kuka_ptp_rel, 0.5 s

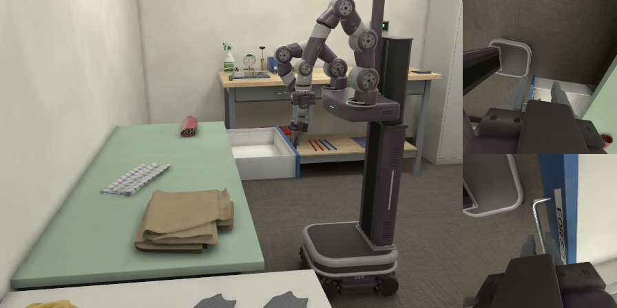R joints 3 44 47 119 -1 -39 -92, 257 -198 89, 15 0 -99, 99 0 15, 22. L joints 4 5 21 128 -1 26 86, 322 206 319, -1 1 -100, 100 -1 -1, 51. Torso joints 714. Base. Camera 745 1895 759, -6 -94 -32, -100 8 -2

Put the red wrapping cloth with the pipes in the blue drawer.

R: PTP_REL {A1 1.67, A2 -9.97, A3 -9.77, A4 8.04, A5 -0.34, A6 18.61, A7 -1.25}
R: GRIP(25.2)
L: PTP_REL {A1 0.00, A2 -0.09, A3 0.60, A4 -0.31, A5 0.00, A6 -0.20, A7 0.00}
SET_torso({t1 1.4})
